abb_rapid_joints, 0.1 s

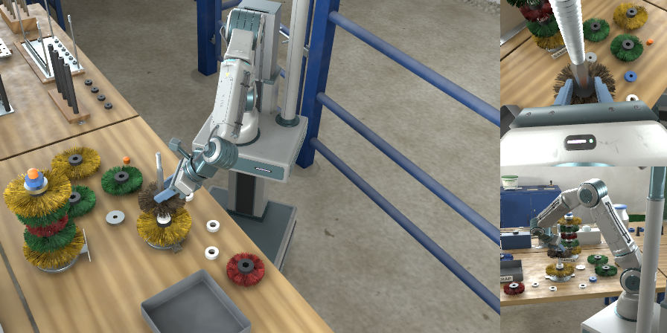R joints -22 25 -12 104 -46 63 -62, 563 -48 972, 11 -70 -71, -99 -16 0, 42. Torso joints 441. Base. Camera 1478 436 1944, -73 -20 -65, -30 95 5
MoveAbsJ [-22.2,25.2,-12.2,103.9,-45.8,62.7,-62.2], vmax, fine, tool0;
g_MoveTo 41.8;
Set_torso [440.6];
Set_base [0.0,0.0,0.0];

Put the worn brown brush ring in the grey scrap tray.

MoveAbsJ [-21.9,21.2,-11.7,99.8,-44.3,68.8,-68.0], vmax, fine, tool0;
g_MoveTo 31.8;
Set_base [-0.3,0.0,0.0];
